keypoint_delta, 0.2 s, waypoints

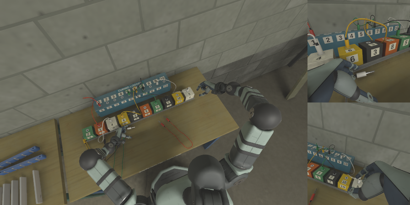R 218 839 498, -56 82 -14, -23 0 97, 15, tips 13 20 104, 12 59 106, 6 36 62, -8 34 55. L -247 1092 344, 63 73 26, 35 4 -94, 55, tips 13 7 104, 16 -85 105, 5 -36 62, -8 -34 55. Base. Camera 1915, -6 89 46, 100 6 0

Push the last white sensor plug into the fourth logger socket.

R498500502502502495500502504t500499500i500500500m500500500r500500500 L501509503498500496504505488t500495500i497503500m500500500r500501500 B500500500
